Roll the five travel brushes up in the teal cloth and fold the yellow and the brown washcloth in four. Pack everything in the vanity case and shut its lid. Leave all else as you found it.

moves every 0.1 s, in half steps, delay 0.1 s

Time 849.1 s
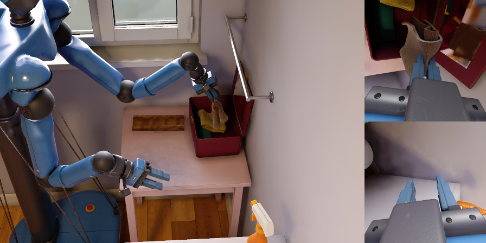C541 R485799518587549506549413503043e374815541 L535795630550587505586450509009e440789636

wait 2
L502504499498498501500
L508510500
L515522502501498502500
L519532503
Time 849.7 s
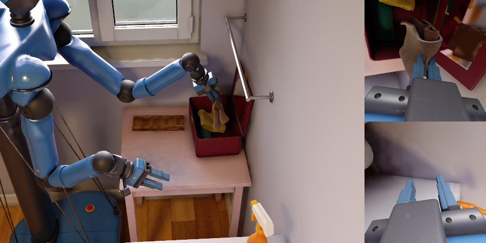C541 R485799518587549506549413503043e374815541 L537797630550587505586450510009e440788636

L522534505
L524536504498500501500
L525536502
L525536502499498502500
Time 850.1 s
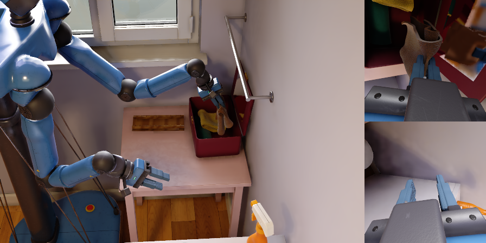C541 R485799518587549506549413503043e374815541 L542805630548587505587451510009e441788637

L526534503
L526534503
L526536503501500502500
L524536504
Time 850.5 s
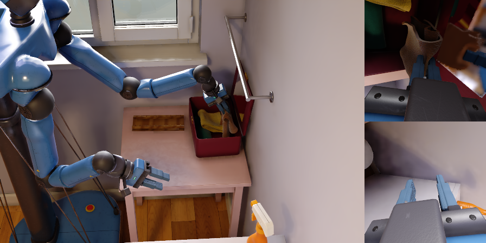C541 R485799518587549506549413503043e374815541 L548813631547588505587452510009e444785637

L524536504
L524538504498498501500
L519538503
L513540503
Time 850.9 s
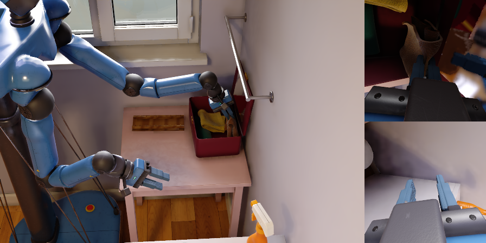C541 R485799518587549506549413503043e374815541 L553822632546588505588453511009e447781637

L500536500501500496500
L483532498500500494500
L470530496500500494500
L464528495
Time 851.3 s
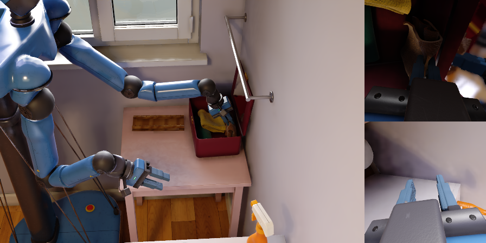C541 R485799518587549506549413503043e374815541 L552830632549587506586451510009e445784637

L464530495
L465530495499500502500
L465532495498500507500
L466532497499498511500
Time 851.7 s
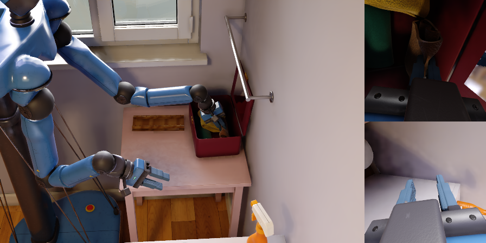C541 R485799518587549506549413503043e374815541 L544837631549587505586451510009e437792638

L466534497498498517500
L470532496497500519500
L479524497498500515500
L485516498499500511500
